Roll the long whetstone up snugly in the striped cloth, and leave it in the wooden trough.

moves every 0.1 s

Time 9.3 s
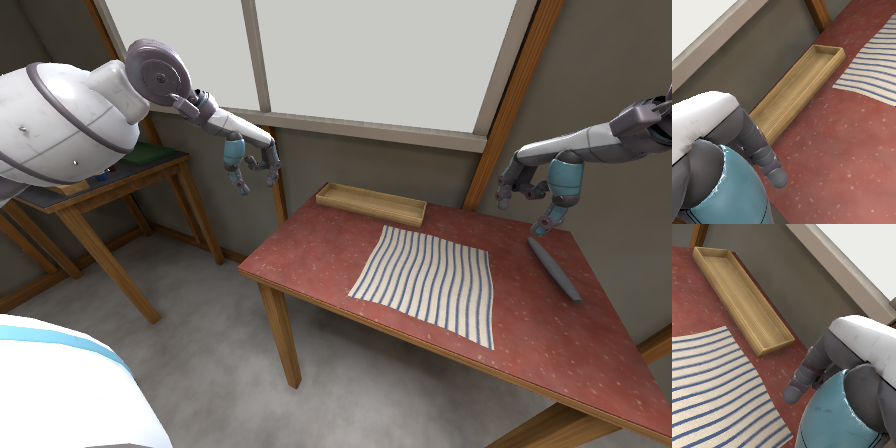C536 R587561338500600500482500598041t522515653i522598655m508554592e646527213 L459563376500600500424499435026t521477653i523414654m509446591e346552308

R532516510500480501500 L538516513501506499500t500499500
R532515510501480500500 L538516513501506499500t500498500
R532517510501480500500 L537517513500506499500
R532516510500480500500 L538516513500506499500
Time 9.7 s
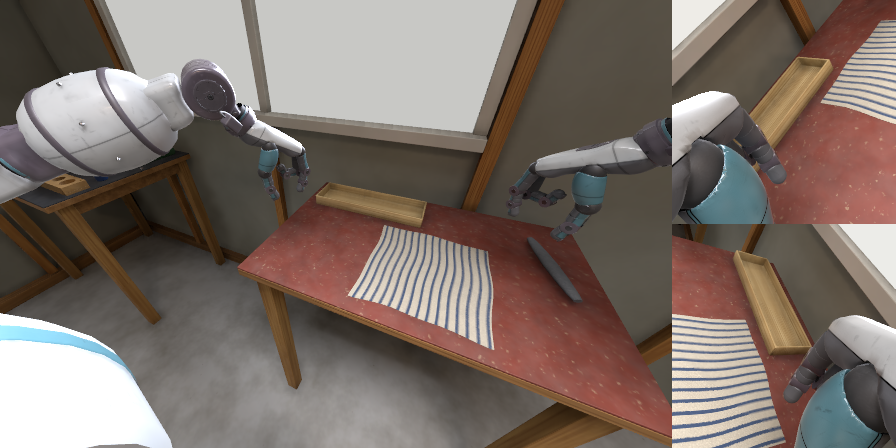C536 R600567342500600500455500589040t522516653i521599655m508554593e647535213 L474570381500600500418500442029t521476653i522408654m509445593e353543318

R531516511500480500500 L538516512500505499500
R531515511500480500500 L538516513501505500500
R532516510500480499500e494510518 L538516513501506500500
R532516510500480499500 L538516513501506499500
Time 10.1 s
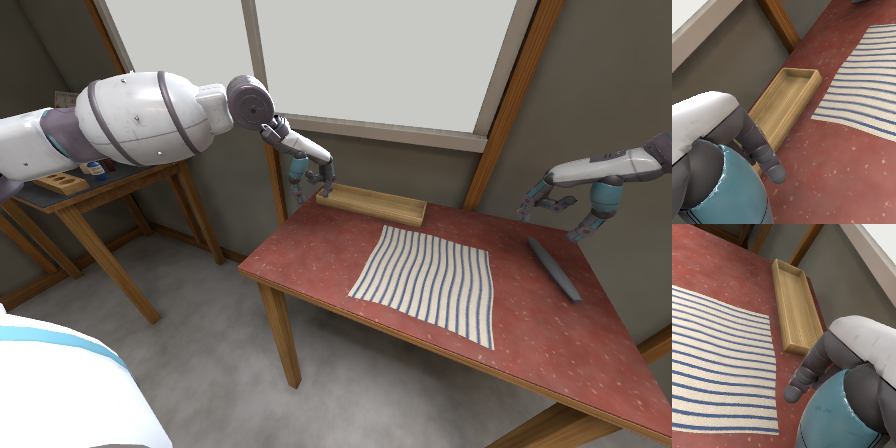C536 R613573346499600500432499573040t522516653i521599655m508554593e645542220 L490576386499600500414499449029t521476653i522408654m509445593e363533329

R532516510500481499500 L538517513500506499500
R531515510500481500500 L538516513500506499500e530486525
R531516510500480499500 L538516513500506499500e532491525
R532515511500480499500 L537516513501505499500e532492523
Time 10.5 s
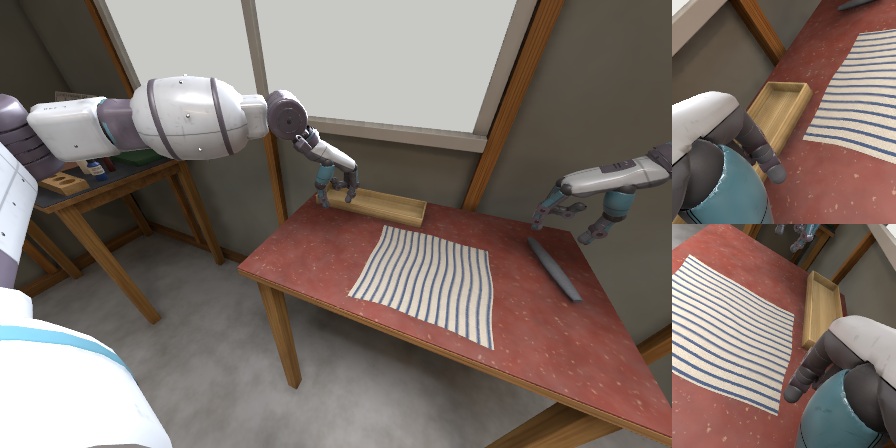C536 R626580350499600501414499551040t522516653i521599655m508554593e641545231 L506584391500600499410499457029t521476653i522408654m509445593e376528340

R532516511499480499500 L537516513501505499500
R532517511499480499500 L534515512501505499500
R529520510499481498500 L531513510500505499500
R520527507500487498500 L527511509500504500500
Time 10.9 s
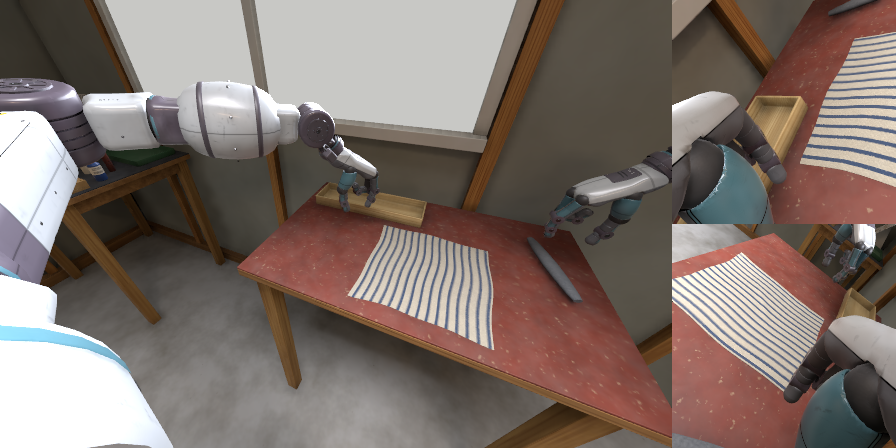C536 R639588354498600500403498526040t522516653i521599655m508554593e631545248 L520590395500600500407500463029t521476653i522408654m509445593e389524348

R511532504500493498500 L523509508500503500500
R505530500 L518507506501503499500
R502521500 L513504503501502499500
R500510500 L506502502
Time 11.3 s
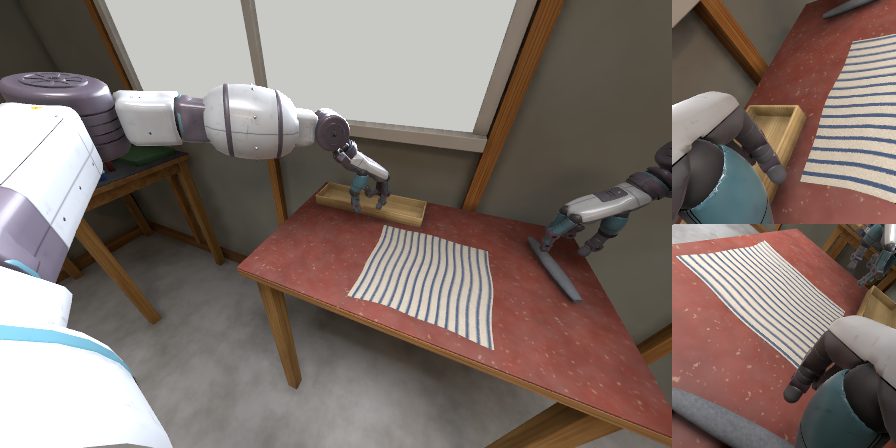C536 R642599355500600500402500520040t522516653i521599655m508554593e628550252 L528593398500600500406500467029t521476653i522408654m509445593e397523352

hold
hold
hold
R501508500t500502500i500498500e500501501
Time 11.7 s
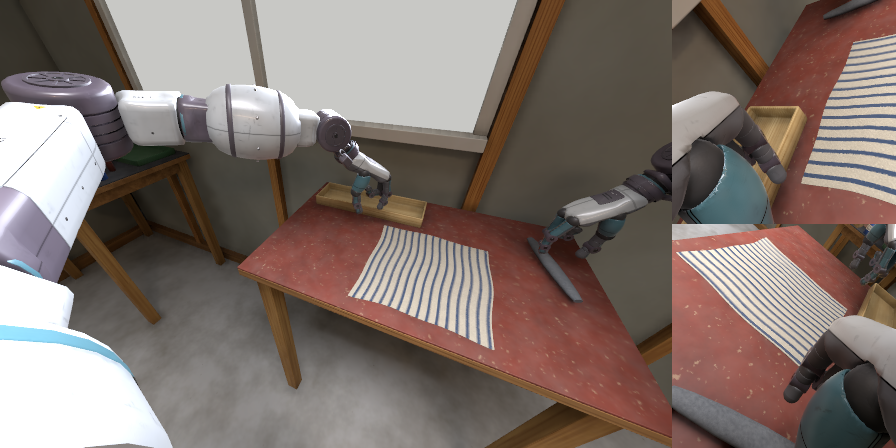C536 R642600355500600500402500520040t522516653i521599655m508554593e628550252 L529593398500600500406500467029t521476653i522408654m509445593e398523352

R501517501500501500500t500505500i500495500e500503501
R500523501t500505500
R500523501t500505500i500495500
R500519500t500499500
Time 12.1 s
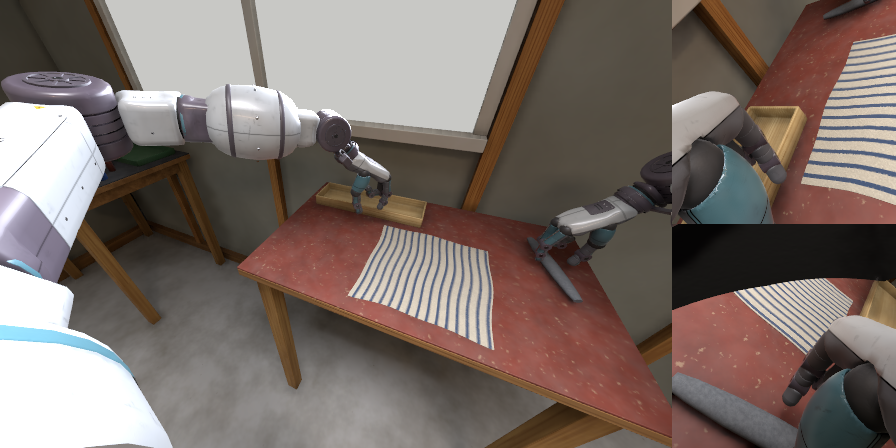C536 R642607355500600500402500520034t522521653i521595655m508554593e627553252 L529593398500600500406500467029t521476653i522408654m509445593e398523352

R500514500500500500500t500504500i501493499m500500499
R500510500t500501500i500499500m500500501
R500507500i500498500m500500501
R500505500t500501500i500502500m500500501
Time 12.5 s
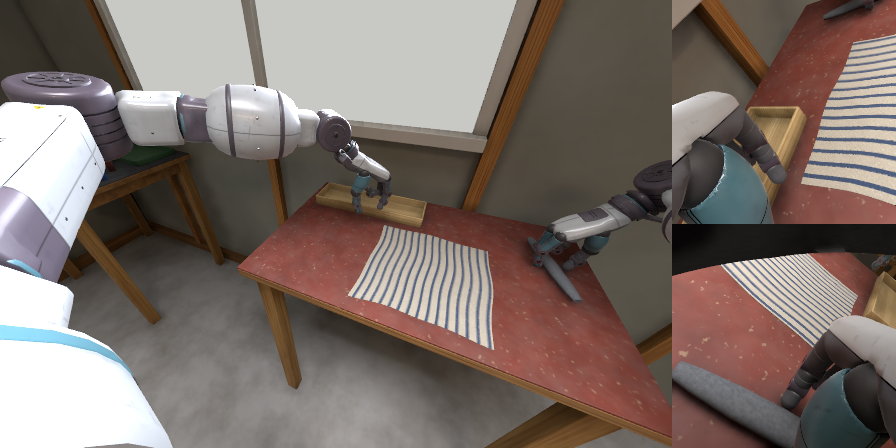C536 R642612355500600500402500520030t522523653i522590655m508554593e627555253 L529593398500600500406500467029t521476653i522408654m509445593e398523352

Ri500503500
Rt500502500
Ri499503500
Rt500502500i499500500
R500503500t500505500i500497500
R500501500
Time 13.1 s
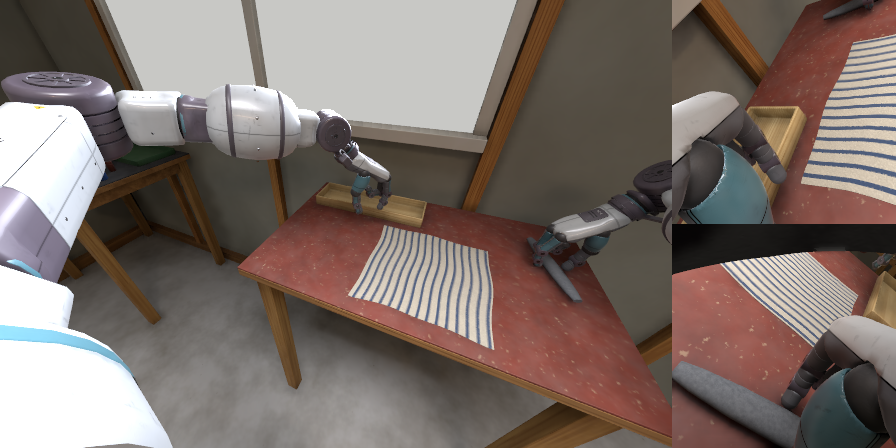C536 R642612355500600500402500521029t521524653i522591654m509554593e627555253 L529593398500600500406500467029t521476653i522408654m509445593e398523352

Rt500506500i501496501
Rt500505500i501496500
Rt500505500i501495500
R500502500t500504500i501494500
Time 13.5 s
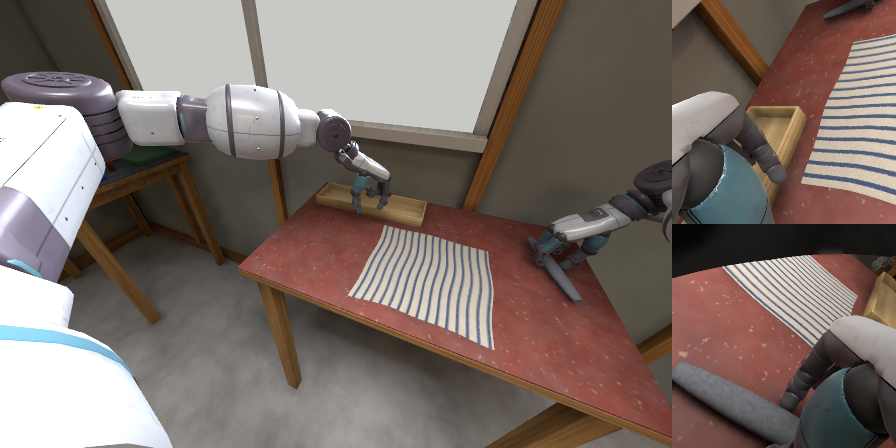C536 R642611355500600500402500521021t522530653i523588655m508554593e627555253 L529593398500600500406500467029t521476653i522408654m509445593e398523352

Rt500505500i500495500
Rt500505500i500494500
Rt499500500i500496500
Rt500505498i501492498m500500499
R501500500t501512497i502486497m500499496
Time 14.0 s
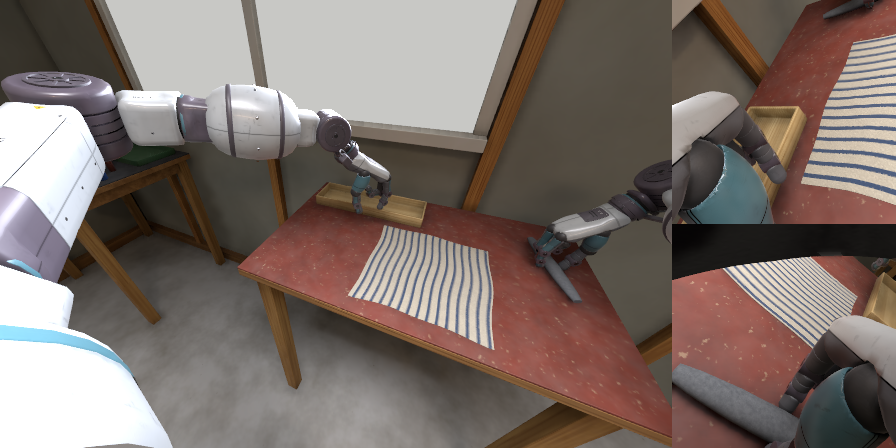C536 R642611355500600500402500520017t521532654i523585655m509554593e627555253 L529593398500600500406500467029t521476653i522408654m509445593e398523352

R501496500t502518495i503482495
R500490500m500500496
R499485500m500500496
R499483500m500500496
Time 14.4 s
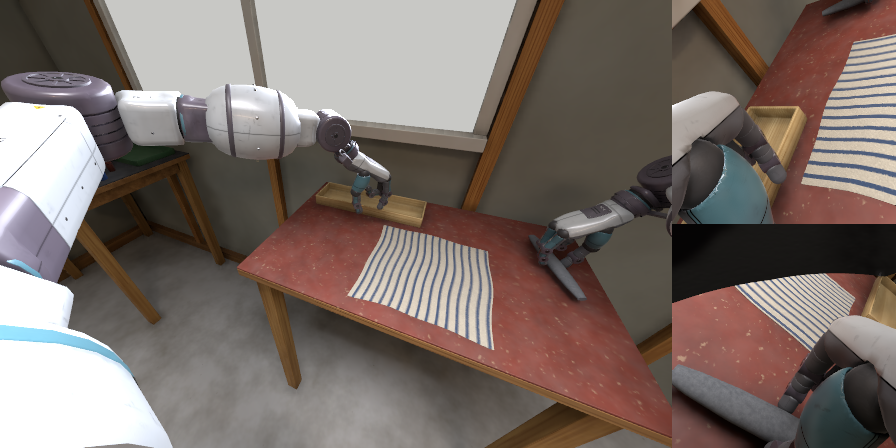C536 R642608355500600500402500520015t522533653i523583655m509554588e627554252 L528593398500600500406500467029t521476653i522408654m509445593e397523352

R500485500m500500496
R500490500
Rm500500496
hold
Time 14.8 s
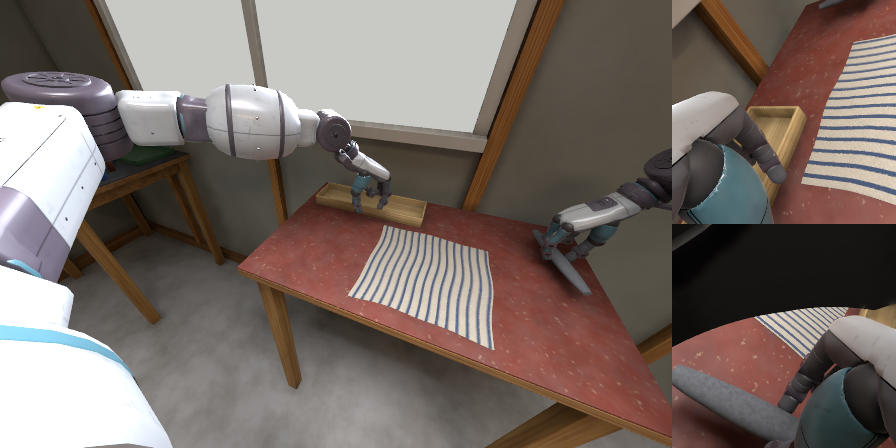C536 R642604355500600500402500520015t522533653i523583655m509554584e628552252 L529593398500600500406500467029t521476653i522408654m509445593e398523352

Rm500500496
R500498500
R500492500m500501498 L500500500500501500500
R499485500500501500500 L501500500500502500500
